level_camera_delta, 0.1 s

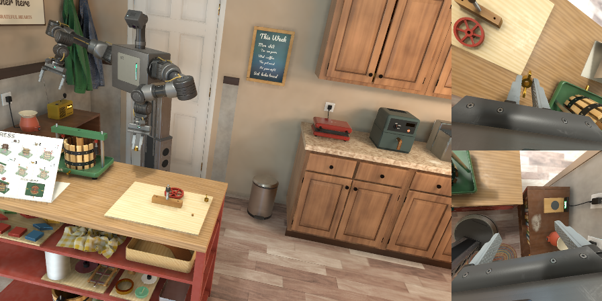R -1009 521 1989, -27 94 -22, -96 -27 -1, 110. L -376 687 1565, -6 96 -29, -99 -8 -7, 21. Base. Camera 908, 5 38 92, 99 -13 0

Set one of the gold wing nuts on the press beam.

R500500500500500500500 L434478518500521500479 B500500500
